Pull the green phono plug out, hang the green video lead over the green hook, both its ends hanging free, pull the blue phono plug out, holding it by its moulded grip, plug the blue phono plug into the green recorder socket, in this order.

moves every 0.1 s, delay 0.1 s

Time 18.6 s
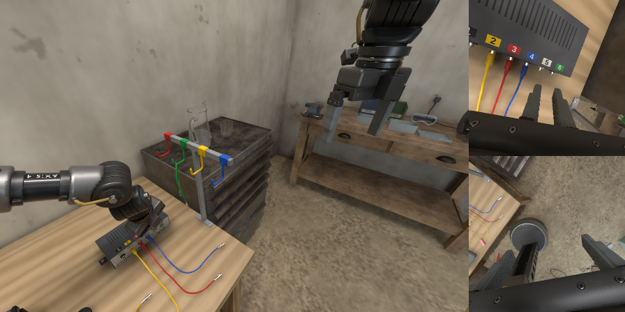C531 R561545334500600500596500529110e601482285 L432642352490593537550473582019e394546296

L494510487494504520500
L494510487494504520500
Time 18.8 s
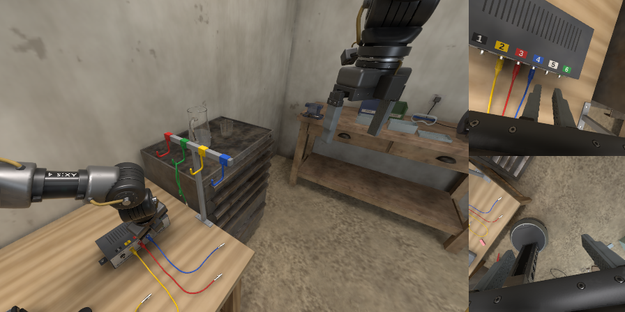C531 R561545334500600500596500529110e601482285 L431643351482592534554481582019e402545299

L495509488494504519500
L495508489494503517500
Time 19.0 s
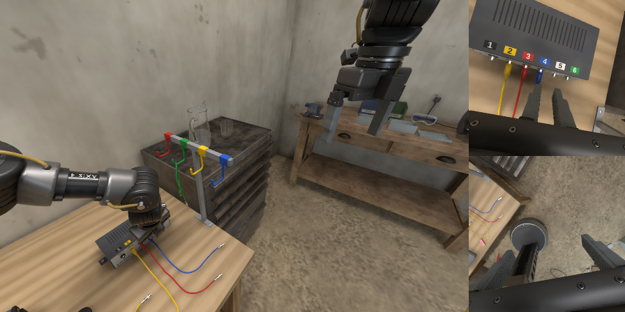C531 R561545334500600500596500529110e601482285 L430645348470590531558491581019e409546302

L497505493496502511500
hold
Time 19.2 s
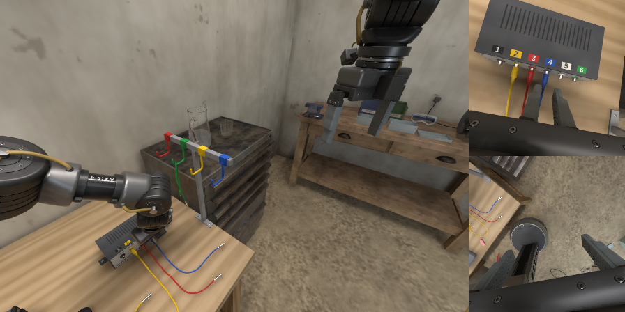C531 R561545334500600500596500529110e601482285 L429646346463588529560499580019e414547304

L499500499500500501500
hold
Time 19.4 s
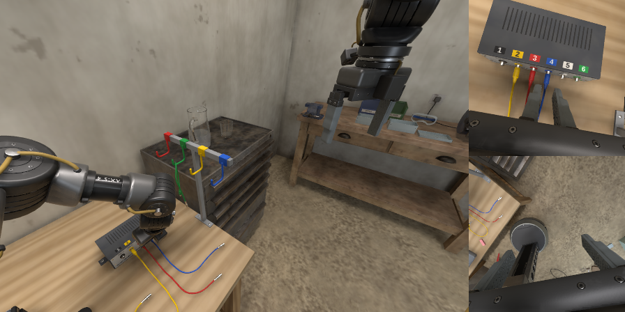C531 R561545334500600500596500529110e601482285 L429646346462588529560500580019e415547304

hold
L497507502
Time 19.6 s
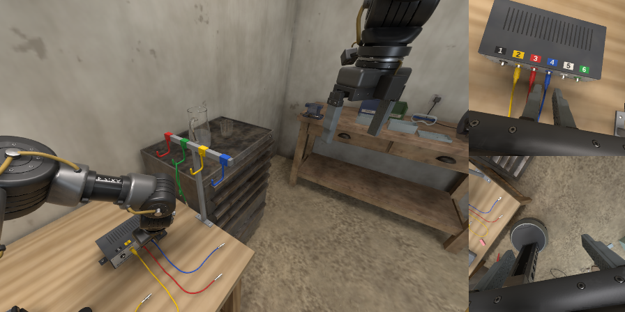C531 R561545334500600500596500529110e601482285 L429646346462588529560500580019e415547304

L494513504
L492518506
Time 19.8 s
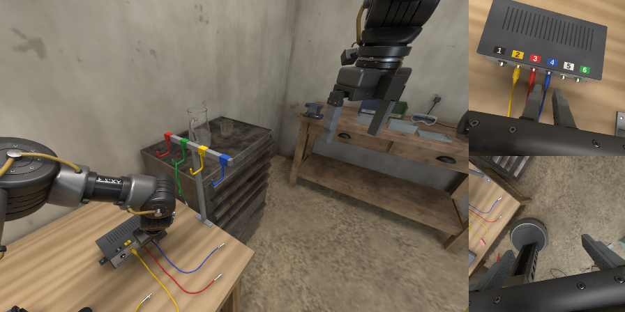C531 R561545334500600500596500529110e601482285 L428649347462588529560500580019e414549304

L492518506
L492517506
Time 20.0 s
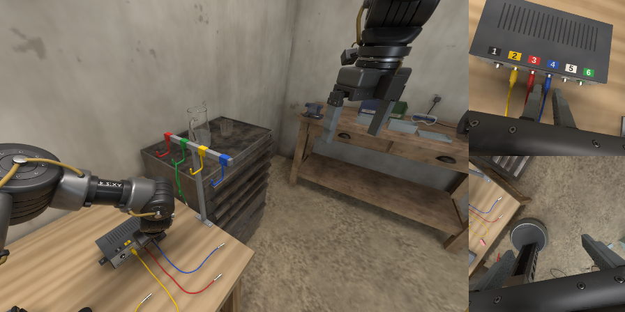C531 R561545334500600500596500529110e601482285 L426652348462588529560500580019e414552304

L493514505
L496508503
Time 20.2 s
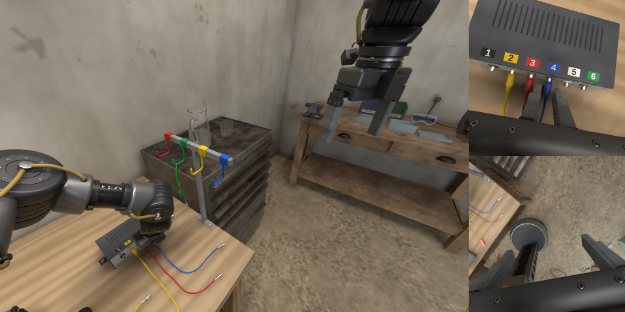C531 R561545334500600500596500529110e601482285 L425655349462588529560500580019e414554304

hold
hold
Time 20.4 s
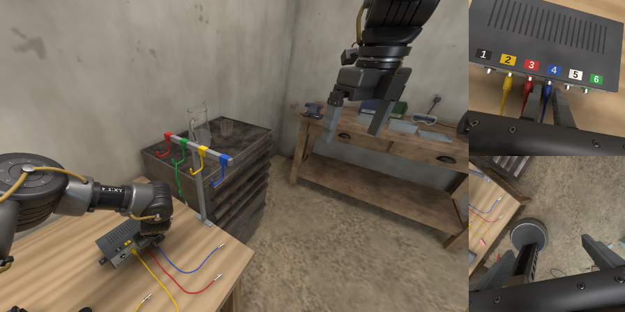C531 R561545334500600500596500529110e601482285 L425656350462588529560500580019e414555304

L500500499500500500480
hold
L500500500
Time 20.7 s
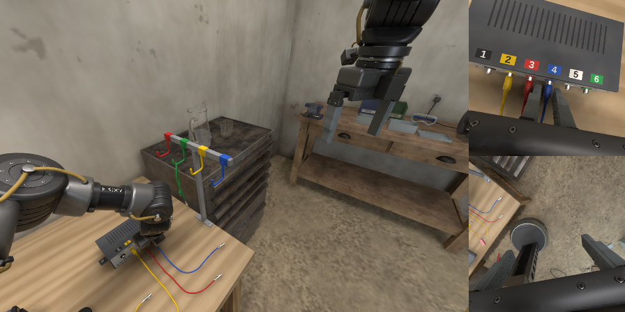C531 R561545334500600500596500529110e601482285 L425656350462588529560500580016e414555305

hold
hold
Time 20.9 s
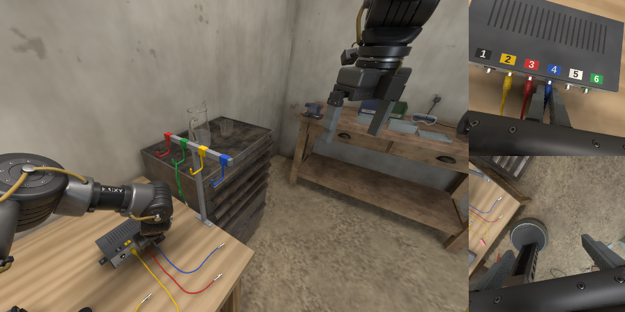C531 R561545334500600500596500529110e601482285 L425656350462588529560500580009e414555305

hold
L504500497
L507500494
L511500492
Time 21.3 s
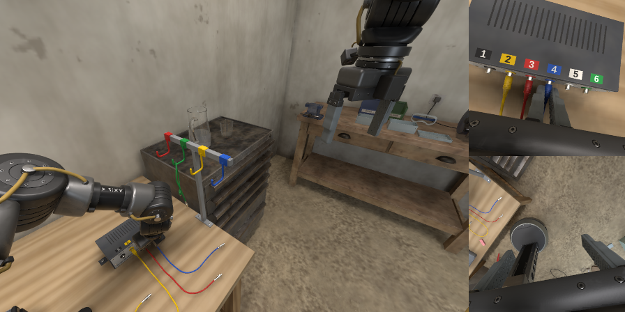C532 R561545334500600500596500529110e601482285 L425656349462588529560500580009e414555304

L515500489
L517500487
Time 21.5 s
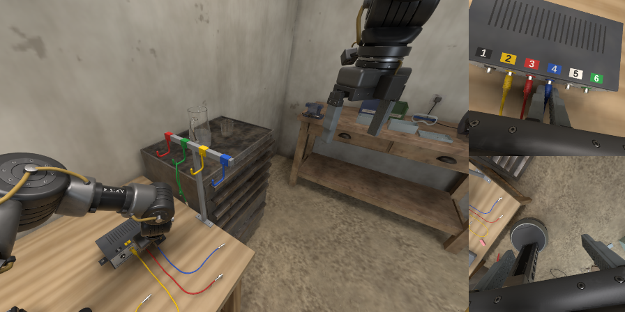C532 R561545334500600500596500529110e602482284 L426656348461587530560500580009e416555304

L515500488
L506500495500500500500
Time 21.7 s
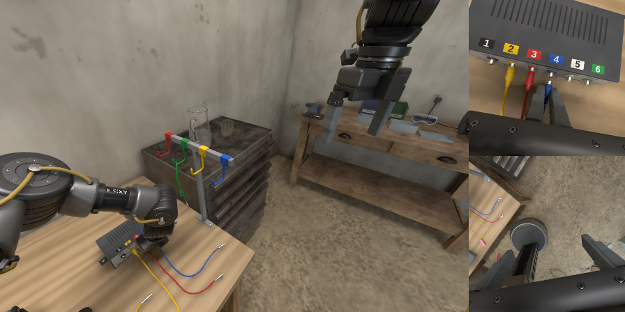C531 R561545334500600500596500529110e601482285 L429656346462588529560500580009e416555306

hold
L499501500
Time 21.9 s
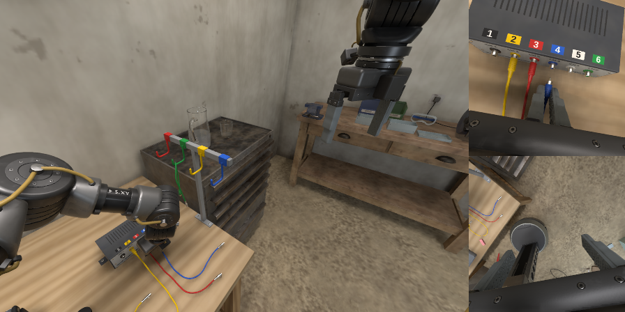C531 R561545334500600500596500529110e601482285 L430656346462588529560500580009e417555305

hold
hold
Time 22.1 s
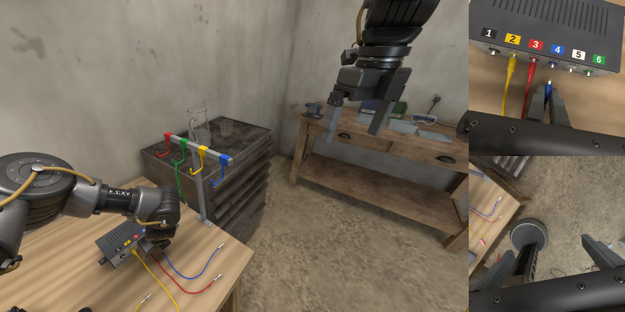C532 R561545334500600500596500529110e601482285 L430657345462588529560500580009e417555305

hold
hold
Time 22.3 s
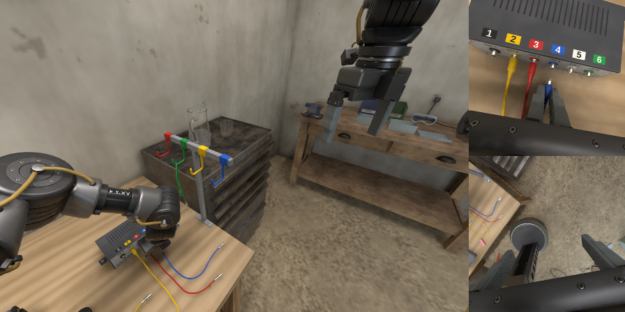C531 R561545334500600500596500529110e601482285 L430656346462588529560500580009e417555305

L507500510
L514500520
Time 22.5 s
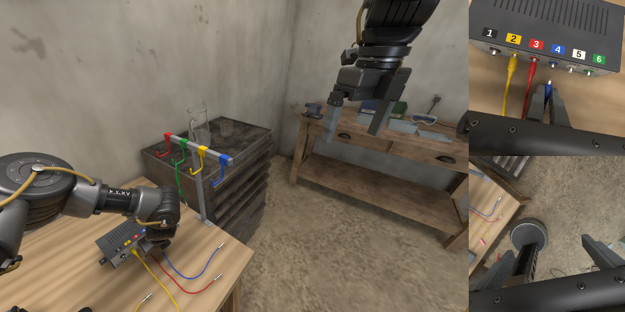C531 R561545334500600500596500529110e601482285 L430656346462588529560500580009e418555306

L520499526
L520499527500500500500
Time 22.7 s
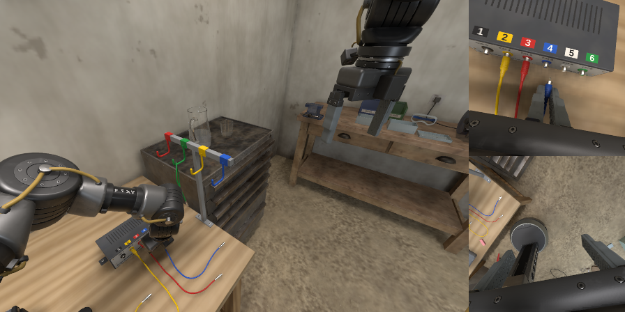C531 R561545334500600500596500529110e601482285 L434656350462588529560500580009e423556307

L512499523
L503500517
